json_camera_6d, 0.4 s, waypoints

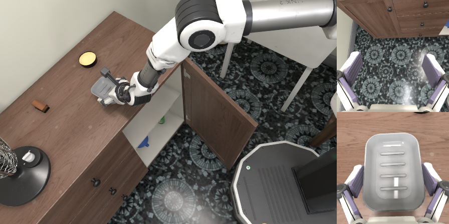R -222 -79 933, -59 -11 80, 57 -76 32, 89. L -53 397 466, -62 9 78, 58 -61 54, 96. Camera 1638, -8 -44 -90
{"right": {"position": [-0.222, -0.079, 0.933], "rotation": [-0.575, -0.640, -0.509, 0.566, -0.761, 0.318], "gripper": 0.089}, "left": {"position": [-0.053, 0.397, 0.466], "rotation": [-0.524, -0.786, -0.328, 0.581, -0.612, 0.536], "gripper": 0.096}}

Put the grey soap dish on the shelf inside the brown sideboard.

{"right": {"position": [-0.065, -0.045, 0.903], "rotation": [-0.551, -0.644, -0.531, 0.591, -0.750, 0.296], "gripper": 0.079}, "left": {"position": [-0.053, 0.398, 0.466], "rotation": [-0.523, -0.786, -0.329, 0.581, -0.612, 0.537], "gripper": 0.096}}
